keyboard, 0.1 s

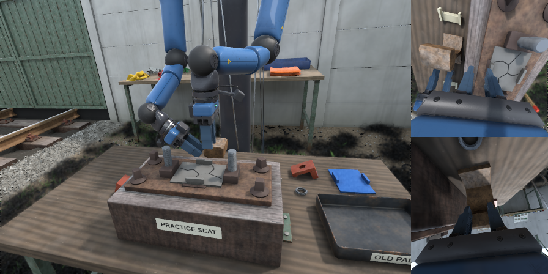R -49 373 736, 76 62 -20, 25 0 97, 37. L -9 279 601, 0 100 1, -25 1 -97, 28. Base. Camera 486, -3 40 92, 100 7 0

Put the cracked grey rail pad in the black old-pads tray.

L> a5 r1 s7 k1 l4
